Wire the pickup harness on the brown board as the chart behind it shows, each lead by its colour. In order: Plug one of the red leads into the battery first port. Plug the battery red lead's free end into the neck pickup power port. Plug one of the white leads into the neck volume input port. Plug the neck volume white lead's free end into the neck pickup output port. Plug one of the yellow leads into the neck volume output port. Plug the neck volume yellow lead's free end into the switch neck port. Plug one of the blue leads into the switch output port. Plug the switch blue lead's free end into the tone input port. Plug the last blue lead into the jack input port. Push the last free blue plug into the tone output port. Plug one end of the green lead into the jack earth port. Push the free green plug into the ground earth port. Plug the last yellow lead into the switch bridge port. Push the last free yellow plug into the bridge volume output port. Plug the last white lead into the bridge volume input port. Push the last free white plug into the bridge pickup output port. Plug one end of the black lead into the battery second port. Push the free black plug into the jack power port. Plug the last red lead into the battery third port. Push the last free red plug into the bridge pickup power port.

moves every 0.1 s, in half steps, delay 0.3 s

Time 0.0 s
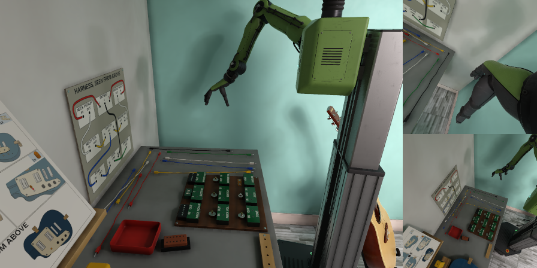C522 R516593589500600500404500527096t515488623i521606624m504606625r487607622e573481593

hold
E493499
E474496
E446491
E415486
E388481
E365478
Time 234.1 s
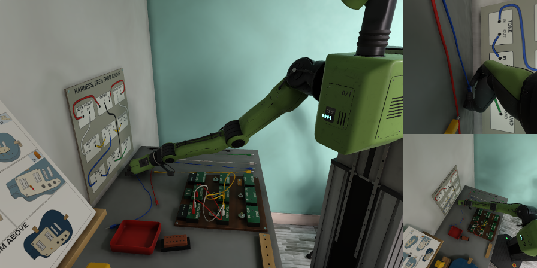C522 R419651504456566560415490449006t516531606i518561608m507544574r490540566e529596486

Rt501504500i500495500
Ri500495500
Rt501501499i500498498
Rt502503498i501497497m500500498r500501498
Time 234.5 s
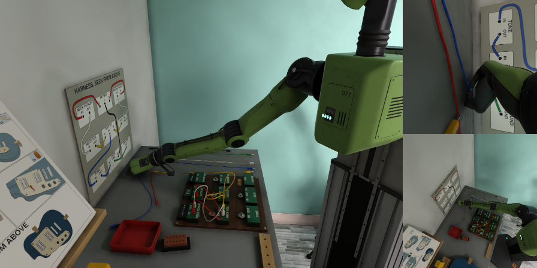C522 R419651504456566560415490449001t516534606i519555608m507544574r490540566e529596486

Rt501504497i501495496m500500497r500500497
Rm500500497r500500497
Rt501505498i501494497m500500497r500500497
R500500500i501494498m500500497r500500497
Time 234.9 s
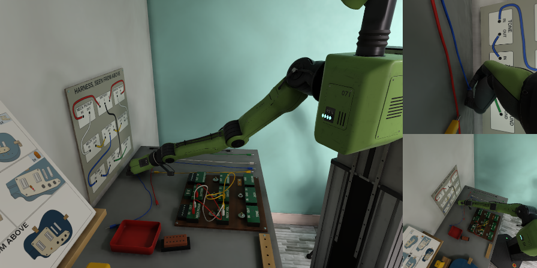C522 R419651504456566560415490449000t517535606i519555608m507544572r490541564e529596486

R500496500i501494497m500500497r500500497
R502490501t501504498i501495497m500500497r500501497
R500482500t501502499i501497498m500500497
R500476500502500501500r500501499
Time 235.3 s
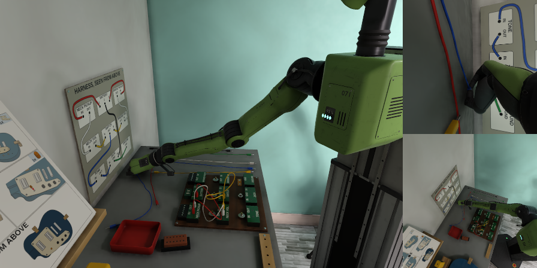C522 R419651504456567560415490449000t517535606i519555608m507544569r490540561e529596486

R500470500m499500500
R500464500501500503500m500500501r500500501
R500462500501500503500m500500502
R500464500504500502500
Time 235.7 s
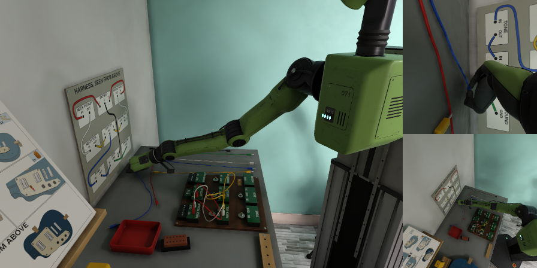C522 R419646504456566561415490449000t517535606i519555608m507544565r490542558e531596488

R500480500
hold
hold
R500498500
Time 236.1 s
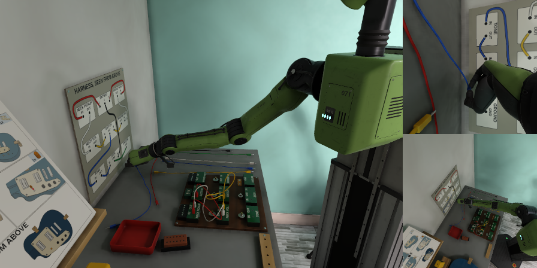C522 R419639504455564562415489449000t517535606i519555608m507544567r490542559e533596491

R500488500e500490500
R500474500e500474500
R500458500e500462500
R501450498e501458503
R501450498e501458503
